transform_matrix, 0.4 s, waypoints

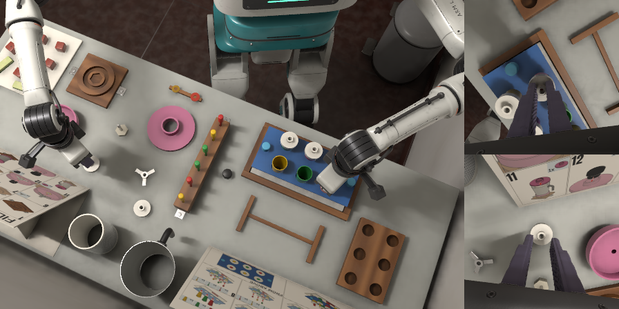R 371 -519 71, 0 0 -100, -77 -64 0, 28. L 485 90 101, 0 0 -100, 64 -77 0, 15. Base. Camera 728 -157 1185, -29 1 -96, 7 100 -1
right matrix: 0.642 -0.767 0.001 0.371 -0.767 -0.642 -0.001 -0.519 0.002 0.000 -1.000 0.071; gripper: 0.028
left matrix: 0.770 0.638 0.003 0.485 0.638 -0.770 0.001 0.090 0.003 0.001 -1.000 0.101; gripper: 0.015
base: 0.000 0.000 0.000

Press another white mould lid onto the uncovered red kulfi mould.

right matrix: 0.635 -0.772 0.004 0.371 -0.772 -0.635 -0.001 -0.517 0.003 -0.003 -1.000 0.031
left matrix: 0.770 0.638 0.004 0.485 0.638 -0.770 0.001 0.089 0.004 0.001 -1.000 0.101; gripper: 0.028
